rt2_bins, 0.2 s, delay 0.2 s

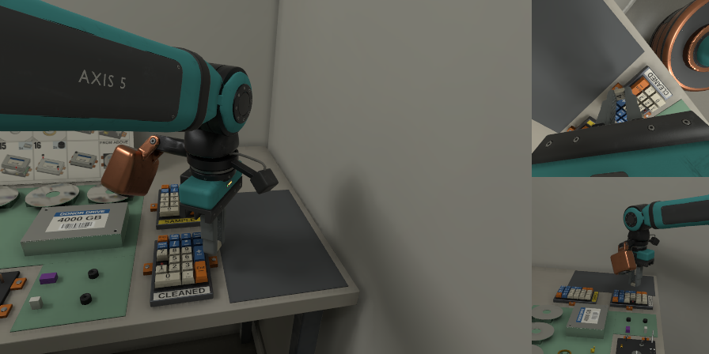R 557 107 54, 1 0 -100, -95 -32 -1, 17. Camera 255 -191 379, 74 51 -45, 60 -80 7

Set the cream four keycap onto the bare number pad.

0 118 137 123 128 128 160 255
